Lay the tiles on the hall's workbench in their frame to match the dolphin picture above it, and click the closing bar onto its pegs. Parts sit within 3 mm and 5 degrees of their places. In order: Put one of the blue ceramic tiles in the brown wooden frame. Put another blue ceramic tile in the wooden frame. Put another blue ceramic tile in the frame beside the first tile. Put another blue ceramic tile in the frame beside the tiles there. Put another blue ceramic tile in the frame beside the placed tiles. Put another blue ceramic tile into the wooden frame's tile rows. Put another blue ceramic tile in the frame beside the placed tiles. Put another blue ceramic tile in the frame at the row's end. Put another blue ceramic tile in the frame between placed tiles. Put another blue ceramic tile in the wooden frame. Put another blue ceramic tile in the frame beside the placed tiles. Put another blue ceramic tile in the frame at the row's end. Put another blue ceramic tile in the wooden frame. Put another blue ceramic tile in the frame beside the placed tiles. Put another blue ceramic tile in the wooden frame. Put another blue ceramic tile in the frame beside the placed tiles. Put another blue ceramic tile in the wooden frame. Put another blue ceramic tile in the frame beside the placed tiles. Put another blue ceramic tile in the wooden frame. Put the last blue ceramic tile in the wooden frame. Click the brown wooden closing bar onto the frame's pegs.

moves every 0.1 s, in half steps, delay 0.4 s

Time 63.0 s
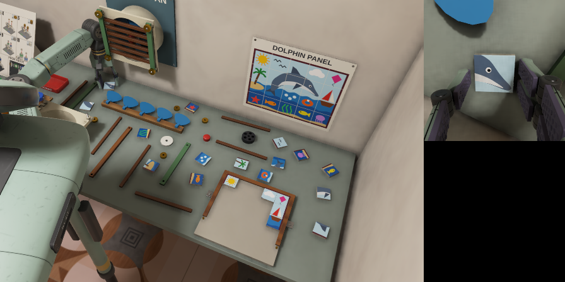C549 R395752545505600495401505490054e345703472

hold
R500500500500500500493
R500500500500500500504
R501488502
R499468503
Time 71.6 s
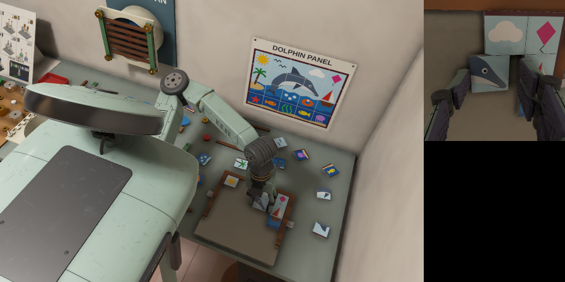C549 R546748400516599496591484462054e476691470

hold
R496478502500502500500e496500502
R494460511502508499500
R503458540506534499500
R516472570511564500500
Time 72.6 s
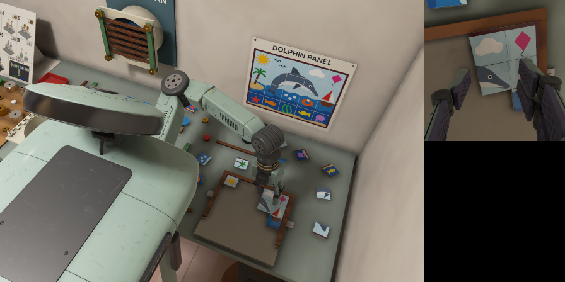C549 R550740406515599494580485441054e475693470

R533502606512604508500e519516498
R533500606510606507500
R533500606506604504500
R534502608505606502500e517492494
R533502601503600501500e512478492
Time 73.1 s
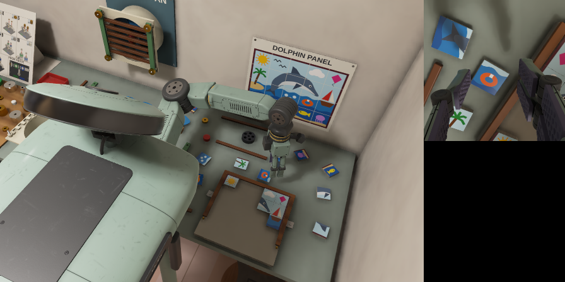C549 R559740434505600497502497400054e477703472

R528510591504588498500e507466492
R526522576503576497500e506480495
R517532547502548499500
R508536518502520499500
R503526503
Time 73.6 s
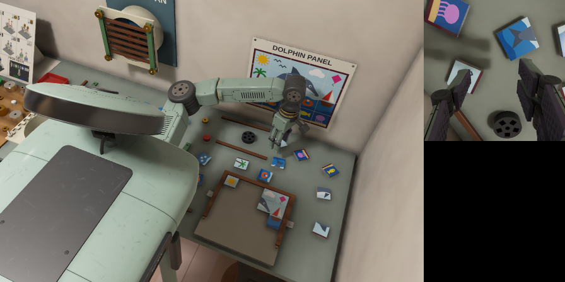C549 R567740461499600499422499437054e481703471

hold
hold
hold
hold
R498500501
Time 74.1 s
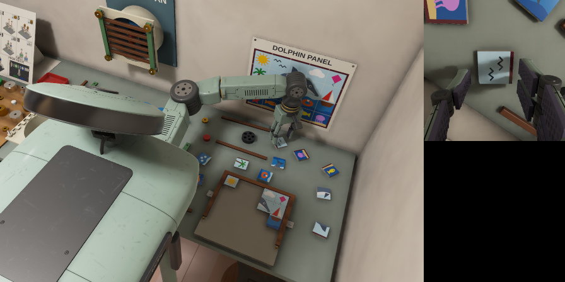C549 R570747471500600500405500469054e482702471

hold
R498500501
hold
hold
R499516498
R499528498
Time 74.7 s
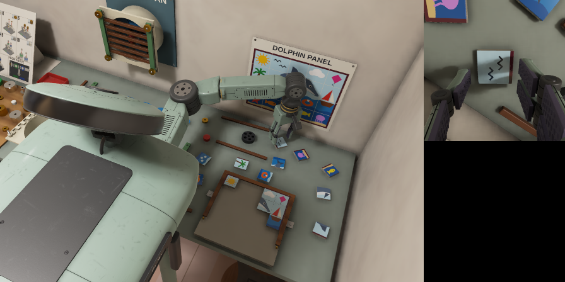C549 R570747471500600500405500469054e481702471

R497530499
R498518501
R500508500
hold
hold
R500500500
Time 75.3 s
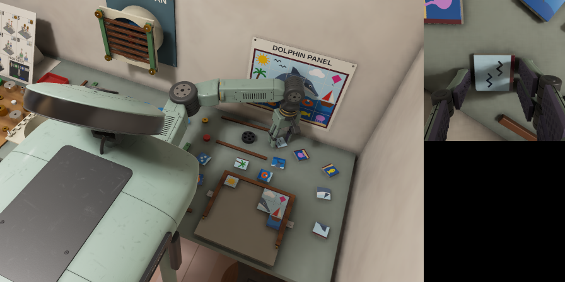C549 R570752471500600500405500469054e481704471

R500500500500500500485
hold
hold
hold
hold
hold
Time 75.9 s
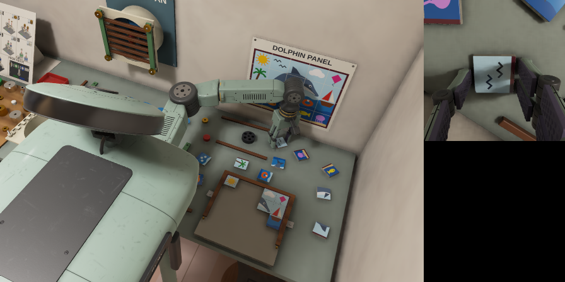C549 R570752471500600500405500469050e481705471

R500496500500500500493
R500478500500500500504
R498458496500504500500
R487442482500522500500
R474438461500544500500e476450496
R458458436500572500500e463462501
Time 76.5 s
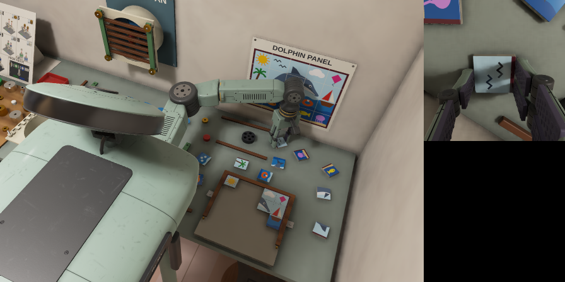C549 R570752471500600500405500469044e481705471

R446484419500590500500e455484507
R442498412498600501500e454482505
R440500411499602503500e460482503
R439500409499604503500
R442502412498602501500
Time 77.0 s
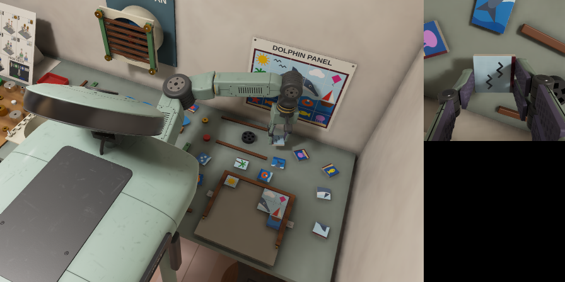C549 R564740462501600501400501506044e476696471

R442502410498604501500e477496502
R441500408499602503500e482488499
R442500410499600503500e494500501
R442502410499602503500
R448506420499592503500
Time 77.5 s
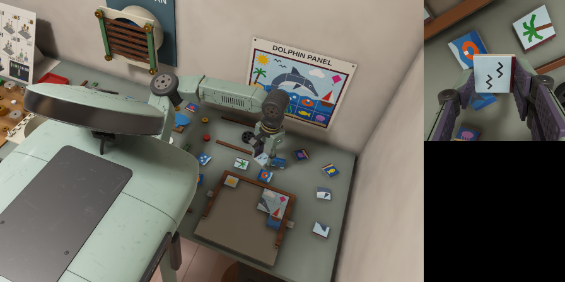C549 R549740439501600501444500583044e467696472

R457512434498576501500
R474522461498544501500
R488530483498520501500
R498522496
hold
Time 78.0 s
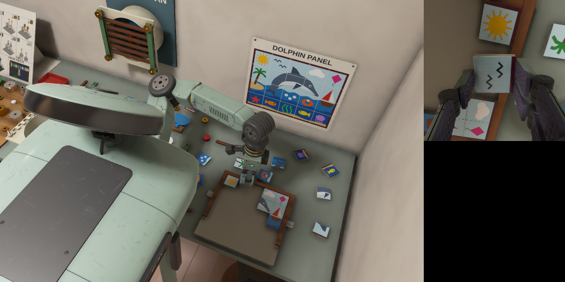C549 R534740417500600501525499597044e465697473

hold
hold
R500512500
R500524500
R500522500
R498514501
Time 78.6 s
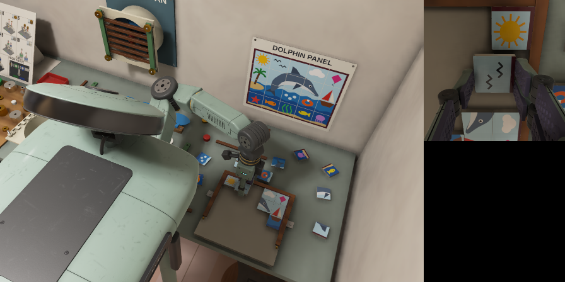C549 R532745414500600500539500592044e467701474

R496506500
R496504502
hold
R498500501
hold
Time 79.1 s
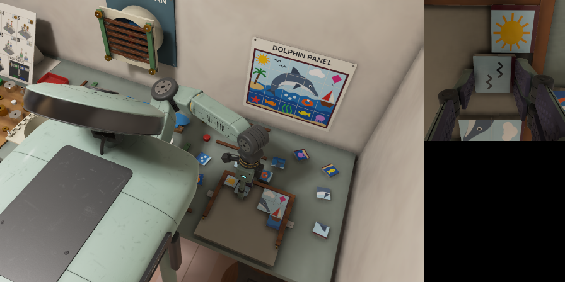C549 R532749414500600500539500592044e466703474

hold
R500500500500500500510
hold
hold
hold
R500496500508500499500
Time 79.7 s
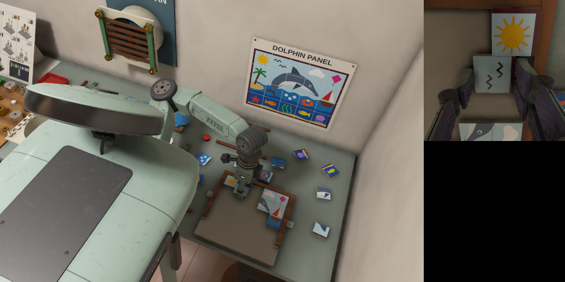C549 R531749414500600500539500592044e466704474

R499492498521500493500
R501490502525500488500
R502492510520500491500
R506496519509500496500
R509500525
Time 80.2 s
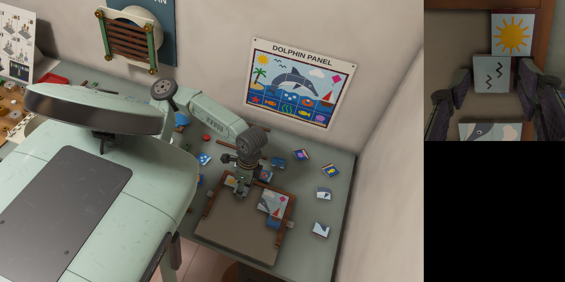C549 R531749414501600503539496592054e466703474

R508502523
R505500515
R503500507
R502500504
hold
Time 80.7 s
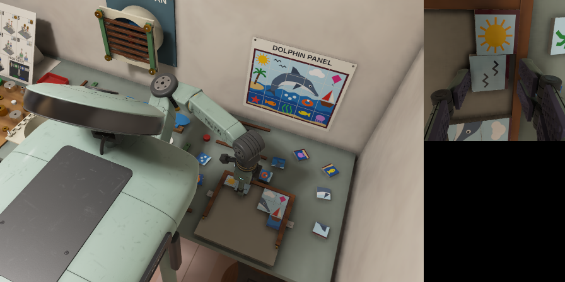C549 R533748418507599515538483591054e467697473

hold
R498480496
R502462495500494500500
R525458511498468496500
R552470531494440492500
R572484547490420492500
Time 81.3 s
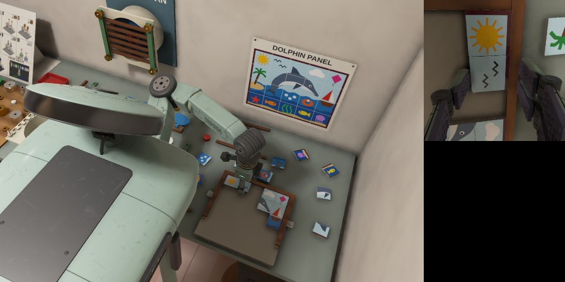C549 R533748419507599515538484591054e466698473

R581494553487408491500
R587500557488402492500
R586500560486402493500
R586500558487402495500
R586502558488402497500
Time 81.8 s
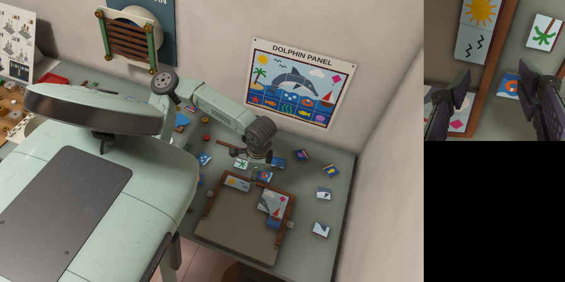C549 R542740424505599513503487599054e468692471

R587502557490402498500
R587500557493402499500
R585500556496402500500
R585502556497402499500
R575514549502416499500
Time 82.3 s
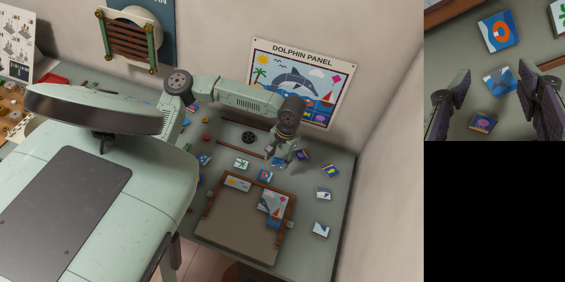C549 R564740439501600504425498566054e479690468

R559526539502434499500
R534536522501462497500
R513536509
R501524502
R499510498502500499500
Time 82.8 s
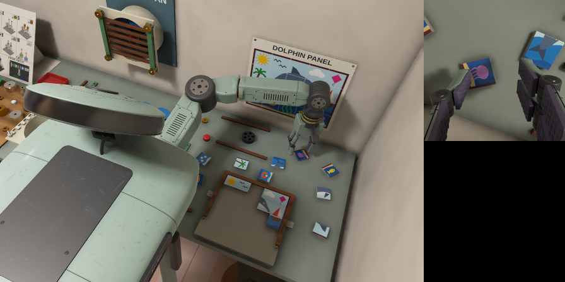C549 R585740453499600499401499488054e496690461

hold
hold
R500514500
R498528501
R497530499
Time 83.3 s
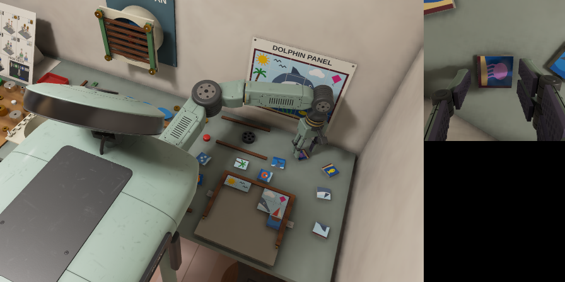C549 R589747456500600500404500471054e499693461

R499518498
R500508500
R500504500
hold
hold
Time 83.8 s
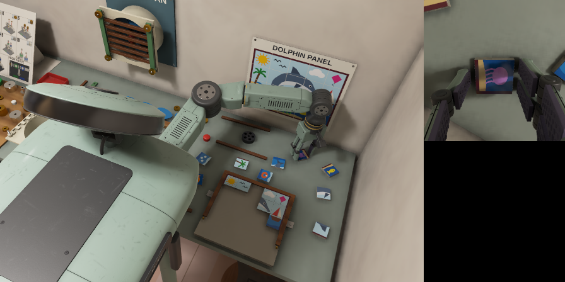C549 R589751456500600500404500471054e499695461

R500500500500500500485
hold
hold
hold
hold
hold
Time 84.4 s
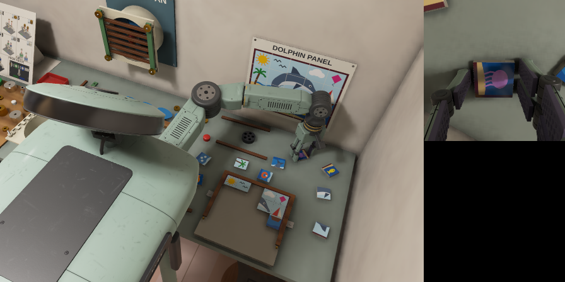C549 R589752456500600500404500471054e499695462

R500496500500500500493
R500478500500500500504
R498458496500504500500
R490442478500518500500
R479438453500536500500
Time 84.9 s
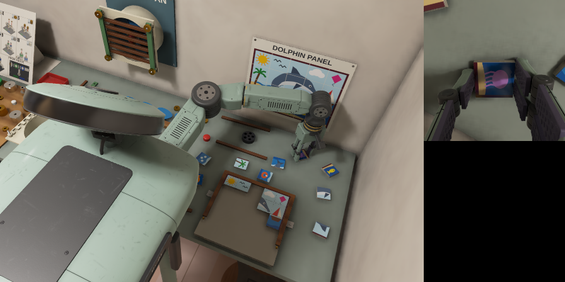C549 R589752456500600500404500471044e499695462

R463458423500558500500
R451482397500576500500
R445500389499584503500
R443502383499588503500
R444500387499586503500
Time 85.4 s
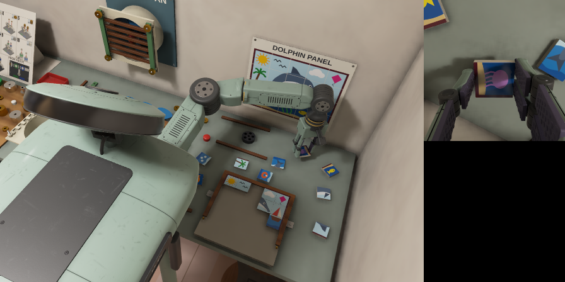C549 R587742451500600500401500483044e497690461

R443500383498590501500
R445500384498588501500
R445502384499588503500
R445502384499588503500
R443500385499588503500
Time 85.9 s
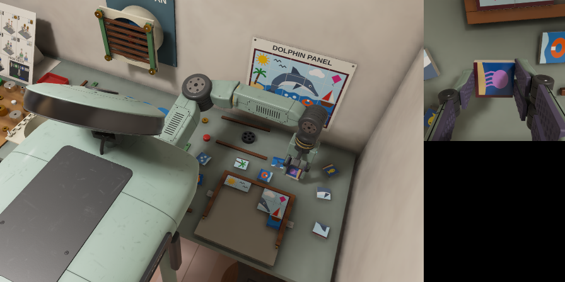C549 R573740423501600501415500553044e493689463

R443500385498588501500
R447500388498584501500
R452506399498576501500
R459512415499564503500
R475522450499538503500
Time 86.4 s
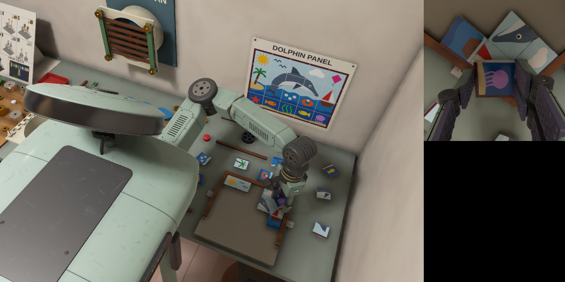C549 R560740397500600501471500596044e499692460

R490528478498516501500
R498522496
hold
hold
hold
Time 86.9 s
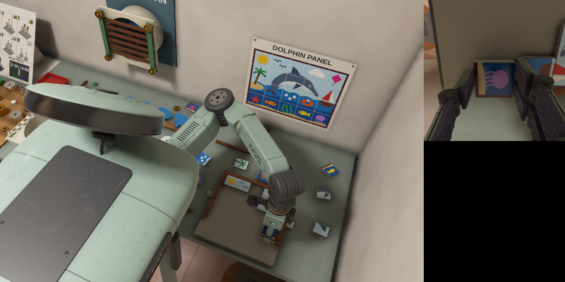C549 R548742371500600501538499593044e512695452

R500512500
R500522500
R502522499
R504514498
R504508498
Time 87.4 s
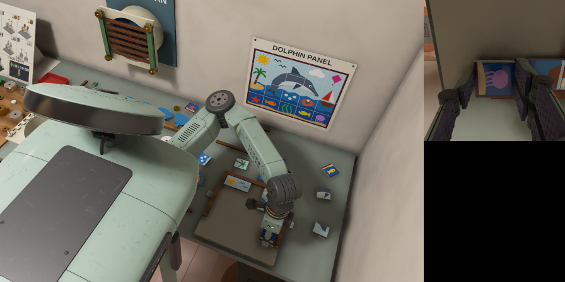C549 R548745370500600500539500592044e512696453

R504504498
hold
hold
hold
R500500500500500500510
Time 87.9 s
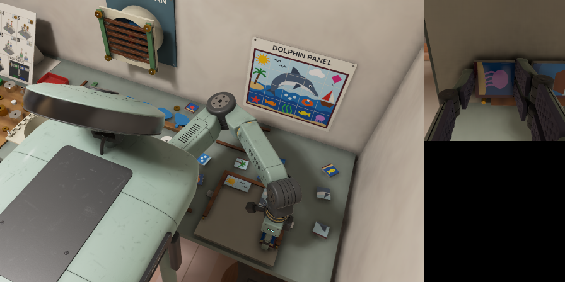C549 R548749370500600500539500592044e513698453

hold
hold
hold
R500496500507500497500
R499490498522500490500
R501490502528500489500
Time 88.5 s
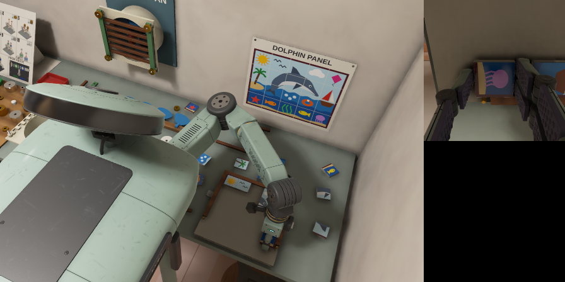C549 R548749370500600500539500592051e513698453

R507494510518500492500
R509498520509500496500
R511498524
R509500520
R507500515
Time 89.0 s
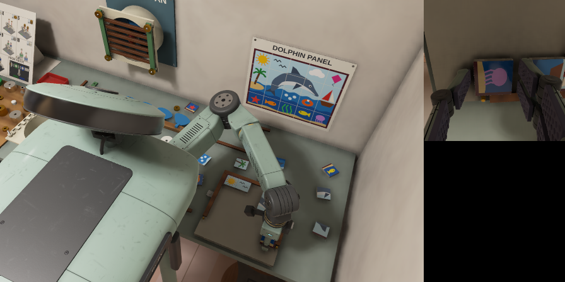C549 R548748370505599512538487591054e515692448

R504500509
hold
hold
R500480496
R506462493
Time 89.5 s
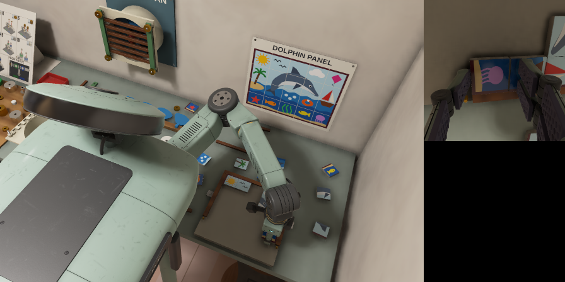C549 R551748375507599515538483591054e513691449

R536460497498502501500
R571472507495504504500
R602484513489504505500
R615494516485506507500
R622502517485506507500
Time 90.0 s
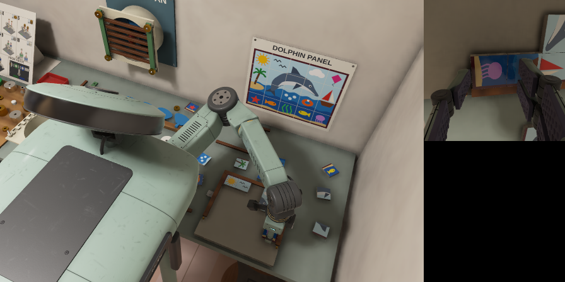C549 R551743374507599515538483591054e513689449

R620504518486506504500
R606516516488504503500
R577526511494504501500
R545536506497502499500
R519534502
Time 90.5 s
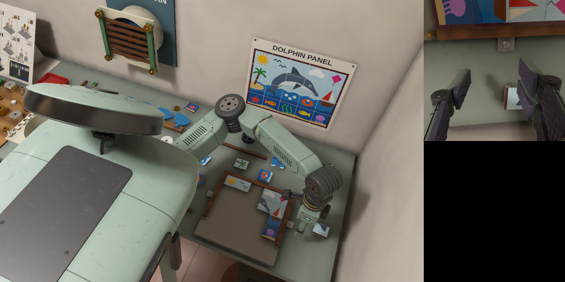C549 R576739377501600506543494590054e520694444

R502522499
hold
R500502500
hold
R500504500
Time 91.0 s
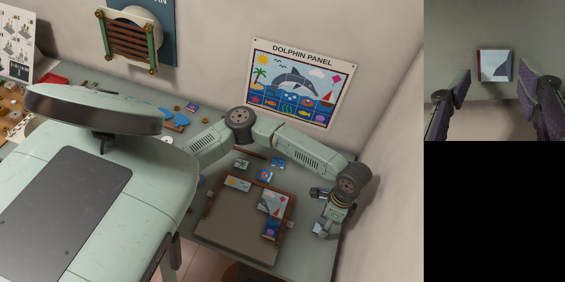C549 R593746380499600500545501589054e526700438

R500516500
R500528500
R500528500
R500518500
R500508500
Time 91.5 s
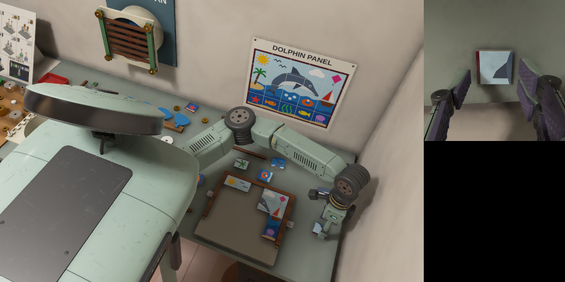C549 R593747380500600500545500589054e526700439

hold
hold
R500500500500500500485
hold
hold
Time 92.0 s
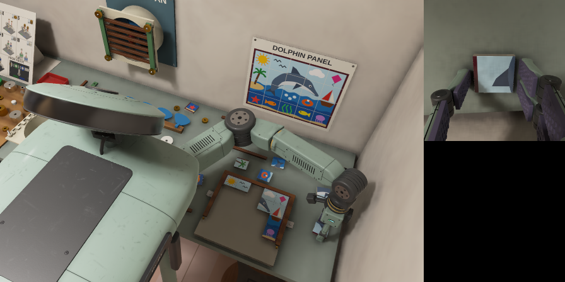C549 R593752380500600500545500589054e526703439

hold
hold
hold
R500496500500500500493
R500478500500500500504
R496456502500496500500
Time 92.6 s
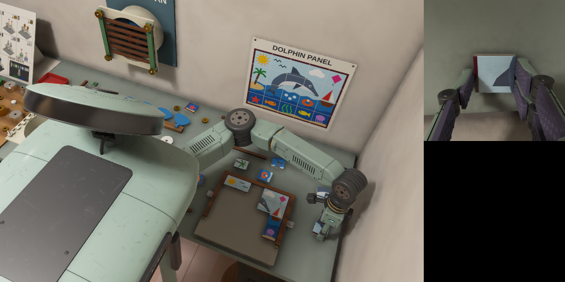C549 R593752380500600500545500589044e526703439

R484440507500476500500
R470438516500448500500
R455460527501420502500
R447484533501402502500
R443500535502396504500
R441500534502394505500
